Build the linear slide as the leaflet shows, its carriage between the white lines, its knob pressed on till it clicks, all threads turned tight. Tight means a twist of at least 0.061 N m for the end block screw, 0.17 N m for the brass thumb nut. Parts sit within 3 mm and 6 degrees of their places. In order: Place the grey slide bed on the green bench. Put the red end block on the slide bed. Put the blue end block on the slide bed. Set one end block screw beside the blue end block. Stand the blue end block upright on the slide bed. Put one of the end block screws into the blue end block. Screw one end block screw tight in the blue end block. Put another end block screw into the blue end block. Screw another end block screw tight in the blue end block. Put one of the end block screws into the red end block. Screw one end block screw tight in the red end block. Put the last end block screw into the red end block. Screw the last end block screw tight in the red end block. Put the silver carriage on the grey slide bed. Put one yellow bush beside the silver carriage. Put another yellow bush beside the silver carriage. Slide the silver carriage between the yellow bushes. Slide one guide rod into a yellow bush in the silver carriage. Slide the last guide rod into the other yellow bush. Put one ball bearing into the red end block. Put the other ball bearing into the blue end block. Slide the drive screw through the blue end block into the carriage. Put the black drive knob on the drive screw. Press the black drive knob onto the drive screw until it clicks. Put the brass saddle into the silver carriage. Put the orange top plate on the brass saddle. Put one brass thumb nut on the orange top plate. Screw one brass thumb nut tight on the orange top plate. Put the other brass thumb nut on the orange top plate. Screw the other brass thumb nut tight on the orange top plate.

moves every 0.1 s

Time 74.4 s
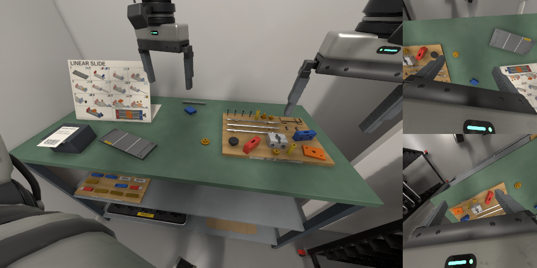C541 R558537302500600500408500540110e605495249 L479536343500600500408500540110e418489305 E524542

hold
B500500504
B500500516
B500500532
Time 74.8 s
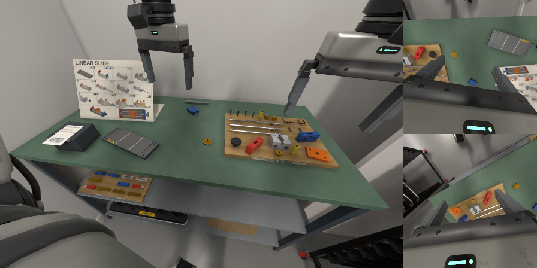C541 R558537302500600500408500540110e605495248 L479536343499600500408499540110e419489306 E524542

L498500500 B500500547
R498500501 B500500558
B500500565
B500500569
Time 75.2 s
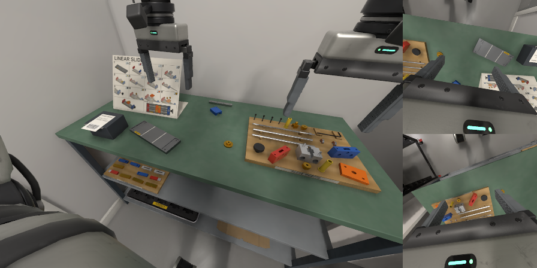C541 R557537302500600500408500540110e606495247 L479536343500600500408500540110e420489307 E524542

B500500569
B500500565
B500500557
B500500546
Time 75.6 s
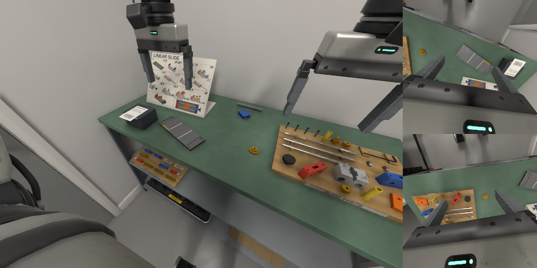C541 R557537302500600500408500540110e606495248 L479536343500600500408500540110e419489307 E524542

B500500532
R501500499 L501500500 B500500517
B501500509
L502500500 B503500514
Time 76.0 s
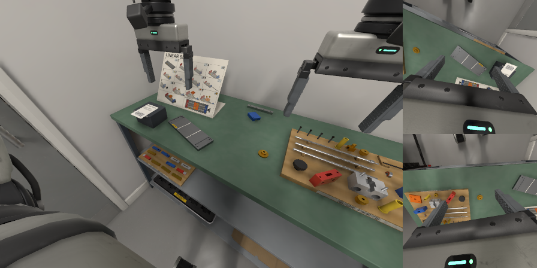C541 R558537302500600500408500540110e605495249 L479536343500600500408500540110e418489306 E524542

R501500500 B505500528
R499500501 L499501501 B508500543
L498500500 B510501555
L498500500 B511501563
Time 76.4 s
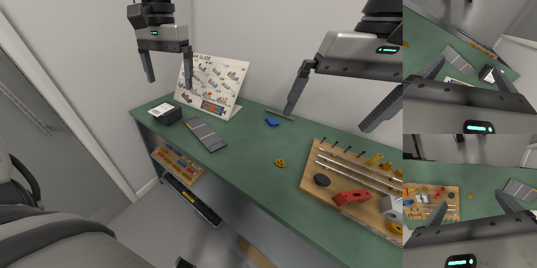C541 R558537302500600500408500540110e605495250 L479536343500600500408500540110e418489305 E524542

B512501569
B513501572
B513501572
R500500501 B512500568
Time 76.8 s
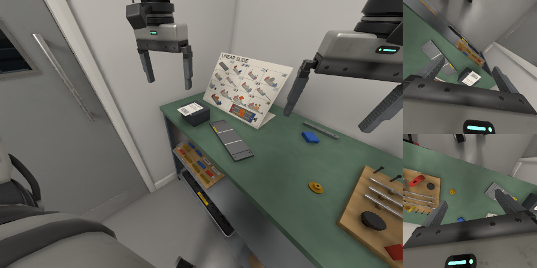C541 R558537302500600500408500540110e606495246 L479536343500600500408500540110e419489307 E524542

B511500561
B510500552
B508501540
L501500500 B505501527
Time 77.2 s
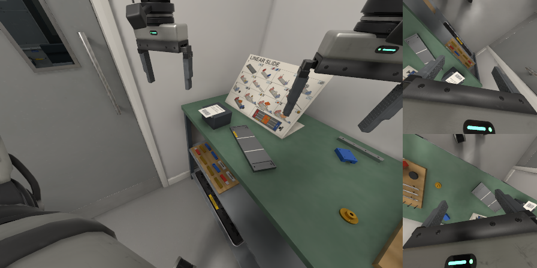C541 R558537302500600500408500540110e605495248 L479536343500600500408500540110e418489306 E524542

R500500499 B502500512
R501500498 L502500500
L502500500
hold
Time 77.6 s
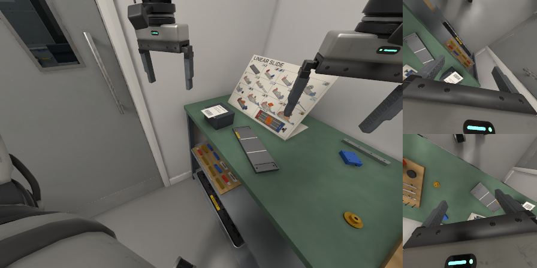C541 R558537302500600500408500540110e605495250 L479536343500600500408500540110e418489306 E524542

L499500500
hold
hold
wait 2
E496500
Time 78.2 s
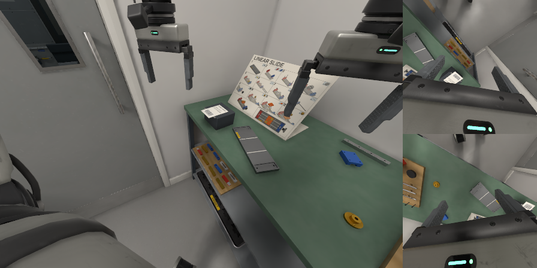C541 R558537302500600500408500540110e605495249 L479536343500600500408500540110e418489305 E524542

E478498
E449496
E415493
E386490
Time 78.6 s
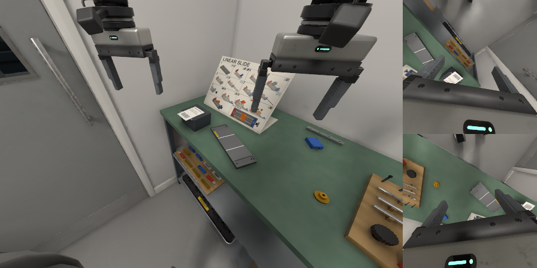C540 R539537313500600500401500517110e598495273 L453537334500600500401500517110e402489283 E510541

E365488
E356487
E358488
E372489
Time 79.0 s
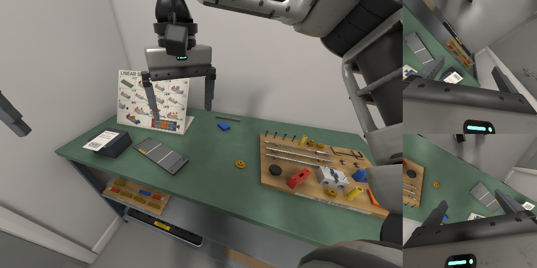C537 R484538319500600500410500457110e555496320 L401538287500600500410500457110e390490216 E475537

E397491
E431494
hold
hold
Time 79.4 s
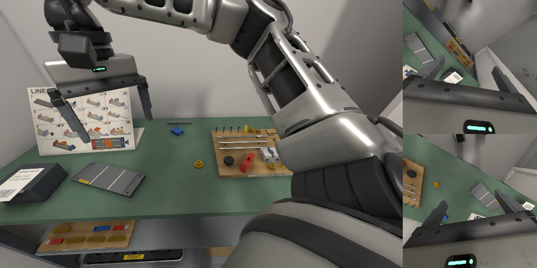C536 R459539310500600500426500432110e526497332 L389538254500600500427500432110e399491183 E458536

hold
hold
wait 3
R492504503500511501500
R483510507500522502500
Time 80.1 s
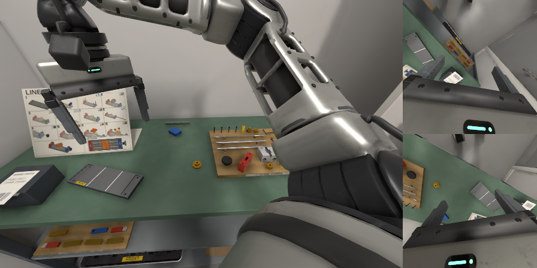C536 R456539310499600500423500437110e524497332 L389538253500600500427500431110e399491182 E457536

R478517508500528502500
R478523508500530502500
R478525509500531503500
R478525509500532504500e488504498
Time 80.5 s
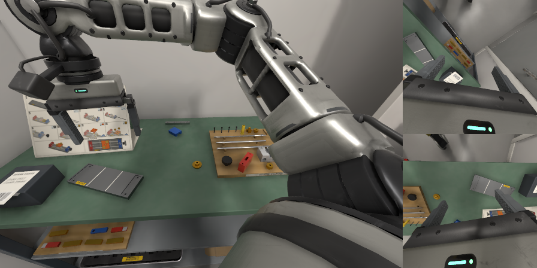C536 R447548313496600501403497476110e518499331 L389538253500600500427500431110e399491182 E457536

R479526508499531503500e488503497
R479525508499531503500
R479526508498531504500
R479526508498532504500
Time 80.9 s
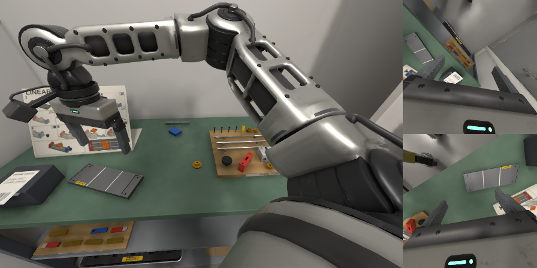C536 R438560317492600502403492524110e512502330 L389538253500600500427500431110e399491182 E457536

R479526508498532503500
R479526507498531503500
R480527508497531504500
R480526508497531504500
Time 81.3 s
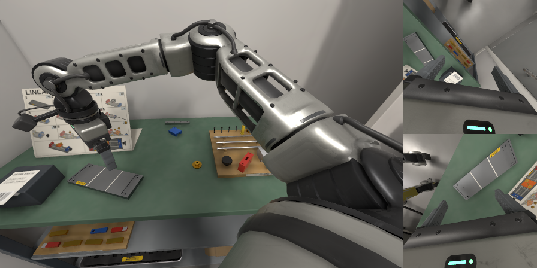C536 R428571320489599502426490566110e505507329 L389538253500600500427500431110e399491182 E457536

R480526508497531504500
R480527508497531504500e484511494
R480527508496531504500
R480527507496531504500
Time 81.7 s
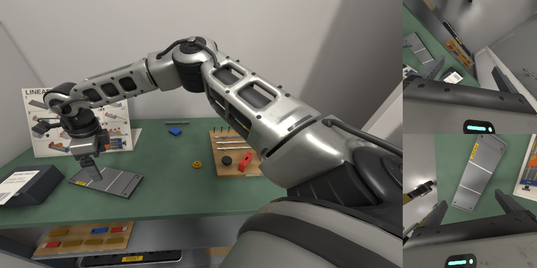C536 R420583324485599503465491593110e498512327 L389538253500600500427500431110e399491182 E457536

R481527507496531504500
R481527507495530504500
R484526507495528504500
R487523505496525504500
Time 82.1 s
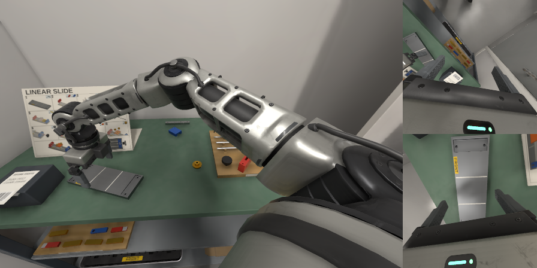C536 R412595327481598504510498599110e491521324 L389538253500600500427500431110e399491182 E457536

R493513503498515502500
R498504501
hold
hold
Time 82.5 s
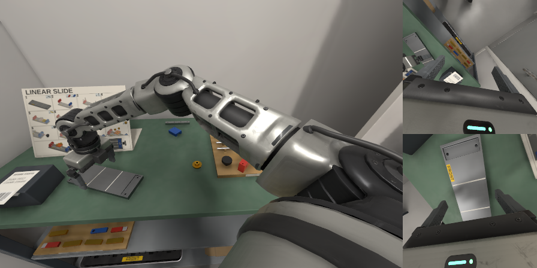C536 R410599328480598505523500597110e489523323 L389538253500600500427500431110e399491182 E457536

R502506500
R503513501500500501500
R503516501
R502514501
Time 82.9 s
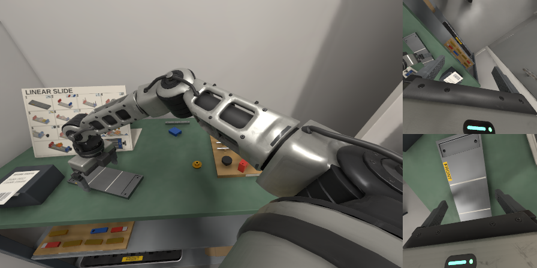C536 R411603328479598505523500597110e490525323 L389538253500600500427500431110e399491182 E457536

R501512500
R500511500
R500510500
R500508500
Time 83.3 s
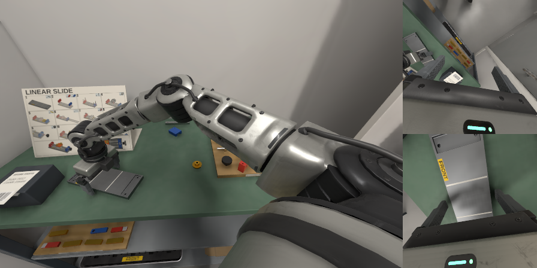C536 R411608328479598505523500597110e489528323 L389538253500600500427500431110e399491182 E457536

R500504500
hold
R500500500501500500460
R500500500501500500460
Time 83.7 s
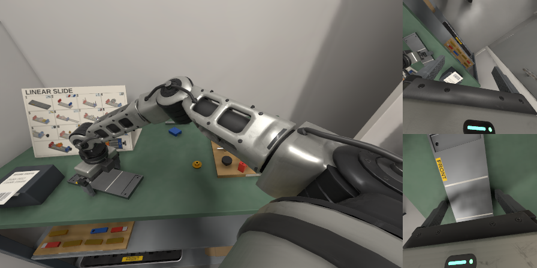C536 R411609328479598505523500597105e489529323 L389538253500600500427500431110e399491182 E457536

R500500500500500500460
R500500500499500500490
R500500500499500500490
R500500500499500500490
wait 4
R500493500
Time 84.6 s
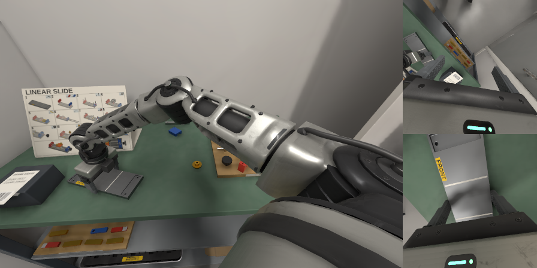C536 R411609328480598506523499597090e489529323 L389538253500600500427500431110e399491182 E457536

R501485500499501500500
R506478503499506500500
R511472506499513500500
R519473511499520500500e515473508
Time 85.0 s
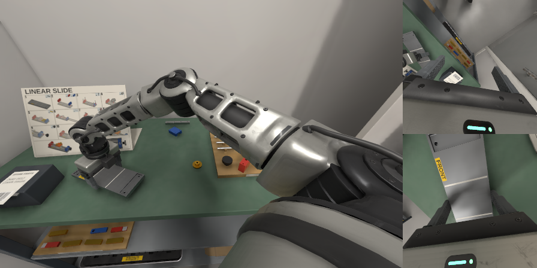C536 R415604330482598506537501593090e492525324 L389538253500600500427500431110e400491182 E457536

R528474513498523499500
R532480514498524498500
R530485514499524498500
R530490513499524499500e523492513
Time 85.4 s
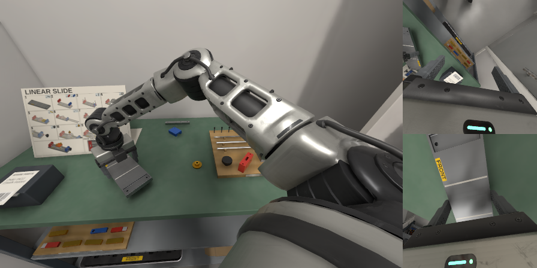C536 R429601336489599509569501572090e499517328 L389538253500600500427500431110e399491182 E457536

R530490514500524499500e524501516
R531490514500524499500
R531492513500523499500
R530492513500523499500e522501511
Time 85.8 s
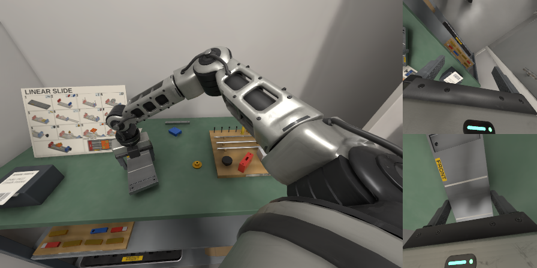C536 R442601342495599512591500542090e509516334 L389538253500600500427500431110e399491182 E457536

R530492513501524499500e522501510
R531493514502525500500e521498508
R530493513502524500500e523501508
R530493512502524500500e521501507
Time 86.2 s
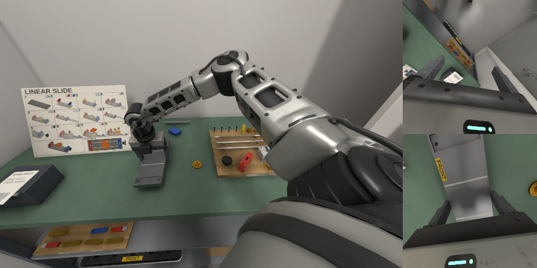C536 R455602349501599515600498505090e520518338 L389538253500600500427500431110e399490182 E457536

R530494512502524500500e519498505
R530494513503523500500e522504506
R529495513503523500500e521505505
R527498511503521500500e517501503
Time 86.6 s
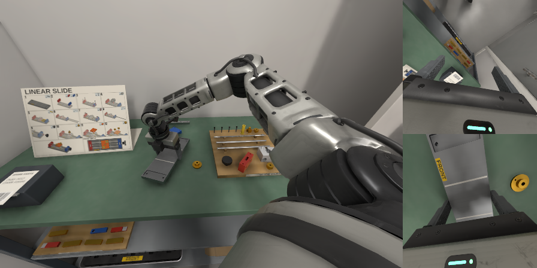C536 R468604355507598517595498468090e529520341 L389538253500600499427500431110e399490182 E457536

R521500509503518500500e514505503
R511501503502510500500
R503501499501503500500
R499499498
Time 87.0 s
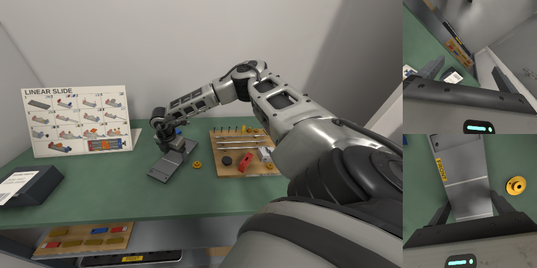C536 R473608357509598518590499456090e533523342 L389539253500600499427499431110e399491182 E457536

R499497498
R500496499
R500496498
R500497498
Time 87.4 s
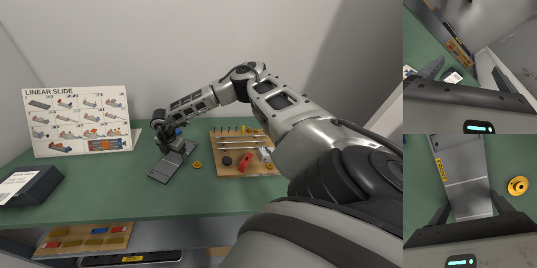C536 R473609357509598518590500456090e532524342 L389539253500600500427500431110e399491182 E457536

hold
hold
R500492499500500500500
hold
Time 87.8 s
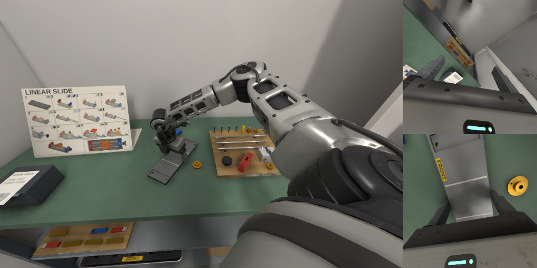C536 R473609357509598518590500456090e533524342 L389539253500600499427500431110e399491182 E457536

hold
hold
R500492498
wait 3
R500499499500500500514
hold
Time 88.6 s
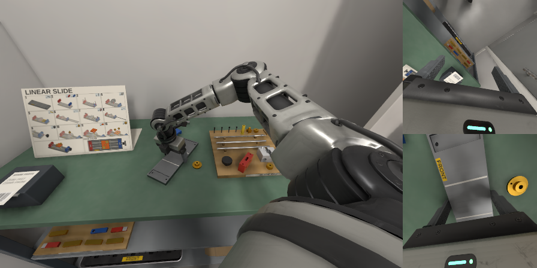C536 R472609357508598519590501456104e533524342 L389538253500600500427500431110e399491182 E457536

hold
hold
hold
hold
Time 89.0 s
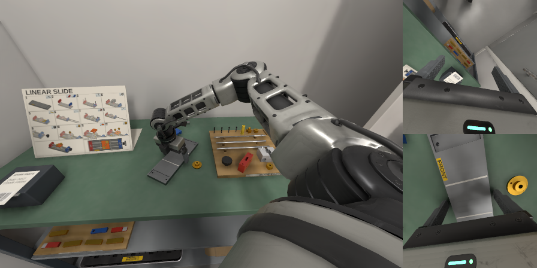C536 R473609357509598518590500456104e533524342 L389539253500600500427500431110e399491182 E457536

hold
hold
R500491500
R500479500500500499506
R500464500
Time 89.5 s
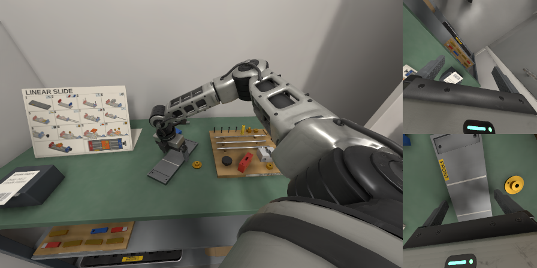C536 R473605357509598518590500456110e533522342 L389539253500600500427500431110e399491182 E457536

R500454500
R500448500
R500446500500500500500
R501446500e507476493
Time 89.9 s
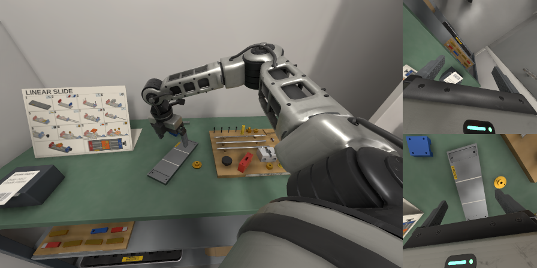C536 R473583357509598518590500456110e538513341 L389539253500600500427500431110e399491182 E457536

R501446500
R500446500
R500447500
R500449501
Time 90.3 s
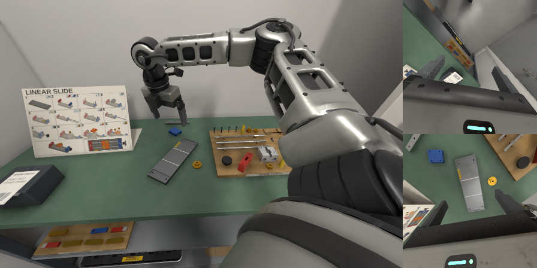C536 R473559357509598518590500456110e539504337 L389538253500600500427500431110e399491182 E457536

R500454501
R499472500
hold
hold
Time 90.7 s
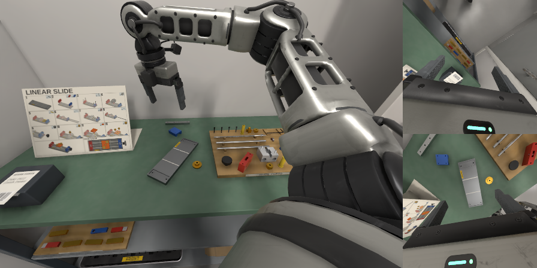C536 R473546357509598518590500456110e538500335 L389538253500600500427500431110e399491182 E457536

hold
hold
hold
hold
R500502499499499501500
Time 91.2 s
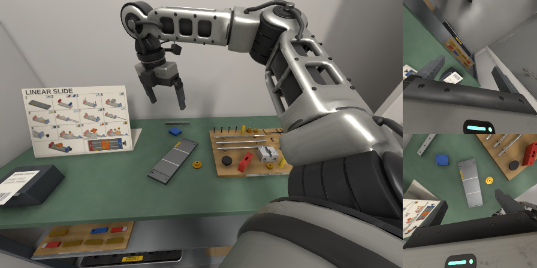C536 R473546357509598518590500456110e538500335 L389538253500600500427500431110e399491182 E457536

R499504498496497502500
R498507498494495503500
R497509497492493505500e507513506
R497511496490491507500e510519508
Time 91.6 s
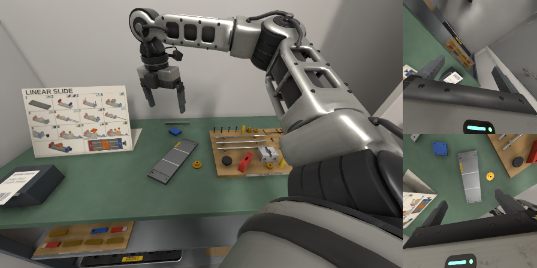C536 R472550356502600509593501464110e540503337 L389538253500600500427500431110e399491182 E457536

R498512497488489509500e512523509
R499512497487488511500e516525508
R501512499487488513500e518528507
R504510501488488515500e520531506
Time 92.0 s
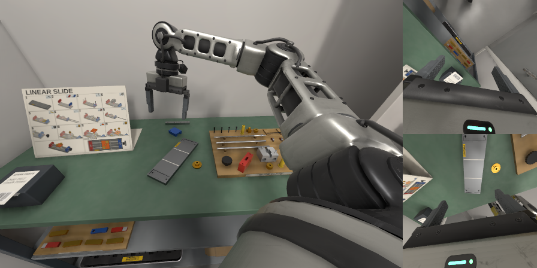C536 R472555355485598488597513480110e547514341 L389538253500600500427500431110e399491182 E457536

R508508505489488517500e525531503
R513506509491489519500e528529500
R517504513493490521500e531530497
R522502517497492521500e534527493
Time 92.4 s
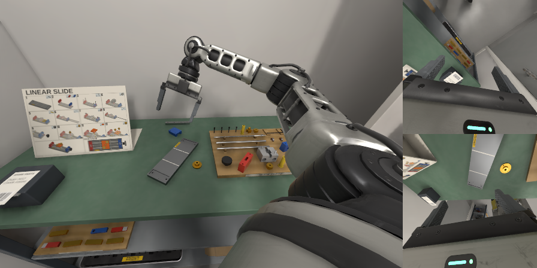C536 R478558359460587472592539493110e558528341 L389539253500600500427500432110e399491182 E457536

R529499521500494521500e537522490
R535496523504495521500e537519486 Le500501499
R543495526508497518500e538512482
R557498529512500512500e540505478 Le499502501
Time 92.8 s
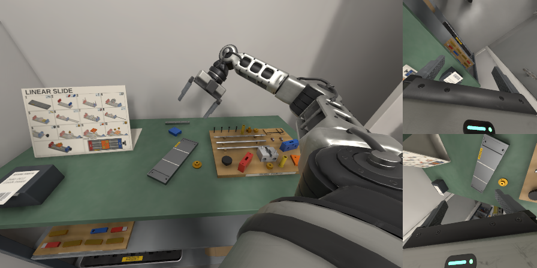C536 R495555370438575476577564503110e575535335 L389538253500600500427500431110e399490182 E457536

R573501530514502504500e541497473
R587504526514502495500
R592502519514502489500e535484470
R590497511513501485500e530477469 Le500498500
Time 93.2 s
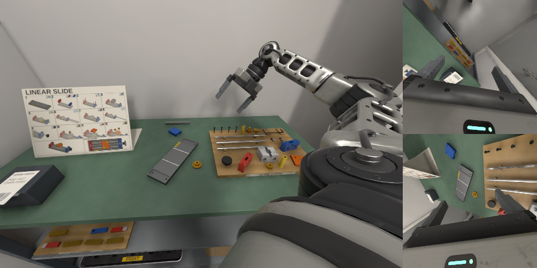C536 R533557381444583495582556513110e592532323 L389538253500600500427500431110e399491182 E457536

R584490504512500483500e524470470
R580481500511499481500e518466472
R569473496510498482500e512468475
R555472494508496483500e507471478
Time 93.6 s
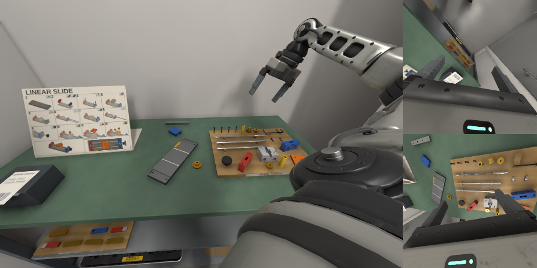C536 R565547380467594509593530522110e600518310 L389538253500600500427500431110e399491182 E457536

R546471493507496484500e503470482
R537471492505496485500e500472484
R528472493504496487500e497476488
R520476494503497489500e496480490
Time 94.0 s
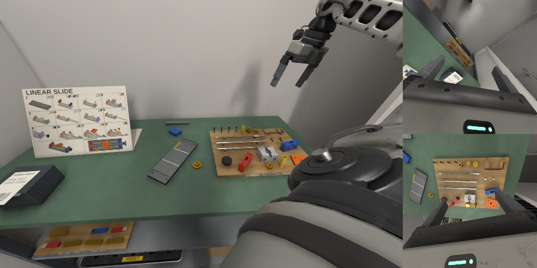C536 R580535377487598515595508530110e601506303 L389539253500600500427500431110e399491182 E457536

R514481495502497491500e496484492
R510487496501498494500
R506493498501499497500
R502497500
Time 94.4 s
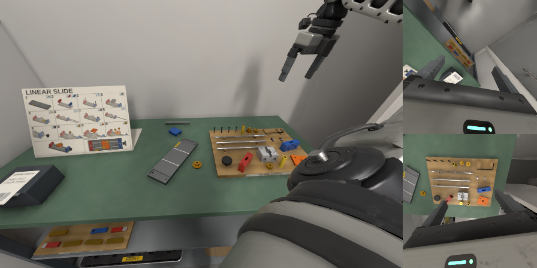C536 R583530376494598517594500533110e600501301 L389538253500600500427500431110e399491182 E457536

hold
hold
hold
R500514500
R500528500
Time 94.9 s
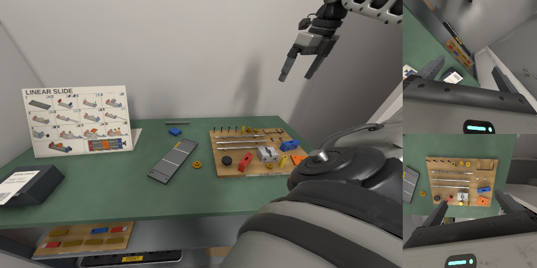C536 R583532376494598517595500533110e600502300 L389538253500600500427500431110e399491182 E457536

R500535500
R499534500
R499521500500500499500
R500507500
